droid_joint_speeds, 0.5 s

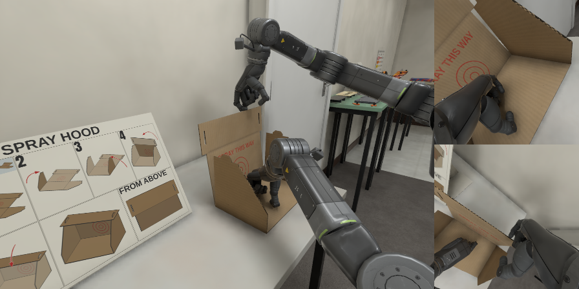R joints 121 29 -86 69 -89 106 -110, 572 -179 1047, -36 21 -91, 79 -45 -42, 29, tips 16 16 107, 16 77 108, 6 44 74, -10 40 66, -21 39 60. L joints 71 15 -62 94 55 -73 9, 521 -63 799, 1 0 -100, -54 84 0, 29, tips 16 -16 107, 16 -78 107, 6 -44 74, -10 -41 66, -21 -39 59. Torso joints 180. Camera 521 544 1202, 22 -91 -35, -97 -22 -3

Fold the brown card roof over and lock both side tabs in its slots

[0.16, 0.11, -0.26, 0.42, 0.28, -0.18, 0.31, 0.70, 0.000, 0.000, 0.000, 0.000, 0.003, 0.000, 0.000, 0.000, 0.000, 0.000, 0.000, 0.000, 0.000, 0.000, 0.000, 0.01, 0.00, 0.00, 0.00, 0.00, 0.00, 0.00, 0.69, 0.000, 0.000, 0.000, 0.000, 0.000, 0.000, 0.000, 0.000, 0.000, 0.000, 0.000, 0.000, 0.000, 0.000, 0.000, -0.002]
